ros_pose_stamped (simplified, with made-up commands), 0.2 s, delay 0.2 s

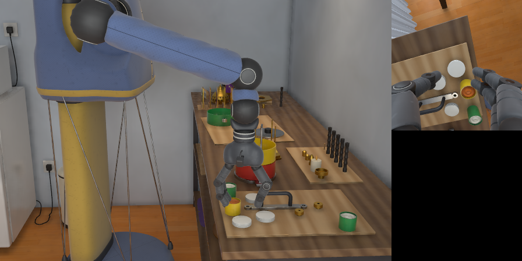R 653 -741 86, 0 0 -100, -99 10 0, 68, tips 0 -46 176, 15 45 178, -15 44 178. Base. Camera 753 -2024 677, -17 94 -29, 98 18 0
pose: {position: {x: 0.6528, y: -0.7409, z: 0.0858}, orientation: {x: -0.671, y: 0.742, z: 0.001, w: 0.000}}
gripper: {position: 0.0682}
thumb: {thumb_x: 0.0000, thumb_y: -0.0463, thumb_z: 0.1764}
index: {index_x: 0.0152, index_y: 0.0446, index_z: 0.1783}
middle: {middle_x: -0.0152, middle_y: 0.0442, middle_z: 0.1783}
base: {forward: 0.0000, left: 0.0000, turn_left: 0.000}

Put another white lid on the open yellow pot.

pose: {position: {x: 0.6539, y: -0.7399, z: 0.0658}, orientation: {x: -0.670, y: 0.742, z: 0.001, w: 0.000}}
gripper: {position: 0.0685}
thumb: {thumb_x: 0.0000, thumb_y: -0.0460, thumb_z: 0.1764}
index: {index_x: 0.0152, index_y: 0.0449, index_z: 0.1783}
middle: {middle_x: -0.0152, middle_y: 0.0446, middle_z: 0.1784}
base: {forward: -0.0001, left: 0.0000, turn_left: 0.000}
